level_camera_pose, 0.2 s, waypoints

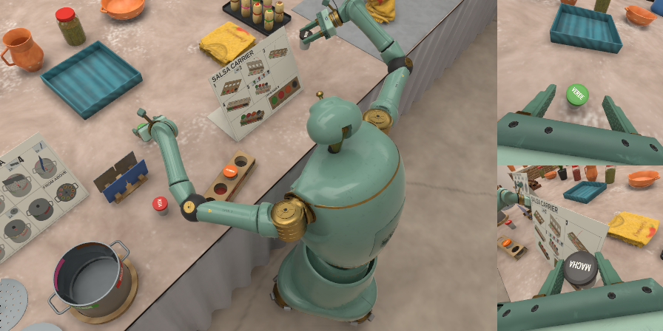R 228 1109 1317, -84 53 -10, -12 0 99, 53. L -398 1255 975, -53 59 61, 76 0 65, 84. Base. Camera 1374, 0 85 53, 100 0 0
R557777579416553490488500599053 L401814494447559561576500565084 B500500500

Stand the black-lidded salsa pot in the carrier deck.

R546776571418553480477500597045
